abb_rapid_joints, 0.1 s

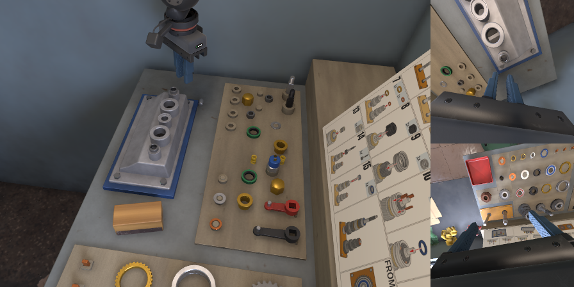R joints 109 43 -88 117 -71 96 -104, 633 -105 401, 0 0 -100, 0 100 0, 110. L joints 82 90 -92 98 88 -80 54, 609 746 106, 0 0 -100, -71 71 0, 19. Torso joints 666. Base. Camera 710 112 601, -2 65 -76, 100 6 2
T_ROB_R: MoveAbsJ [108.5,42.6,-88.0,117.5,-71.4,96.3,-103.8], vmax, fine, tool0;
T_ROB_R: g_MoveTo 110.0;
T_ROB_L: MoveAbsJ [82.5,89.7,-92.0,98.5,88.4,-80.5,54.0], vmax, fine, tool0;
T_ROB_L: g_MoveTo 19.0;
Set_torso [666.3];
Set_base [0.0,0.0,0.0];

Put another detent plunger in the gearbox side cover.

T_ROB_L: MoveAbsJ [80.0,88.9,-93.0,97.5,88.0,-77.1,53.9], vmax, fine, tool0;
